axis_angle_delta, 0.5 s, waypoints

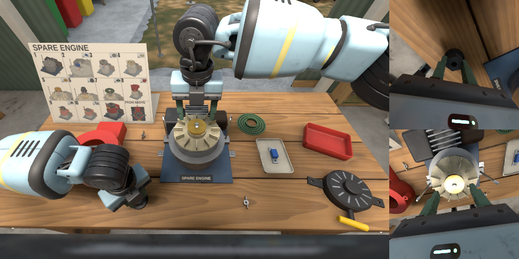R 492 -5 209, -1 -1 -100, -1 -100 1, 71. L 327 170 29, 0 0 -100, 70 -71 0, 34. Base. Head 0 52. Camera 181 0 543, 62 0 -79, 0 -100 0

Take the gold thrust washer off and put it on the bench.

right position: 0.0 -0.1 -4.1; rotation: -0.57 0.80 -0.20 0.1
left gripper: 4.8
base: 0.0 0.0 0.0
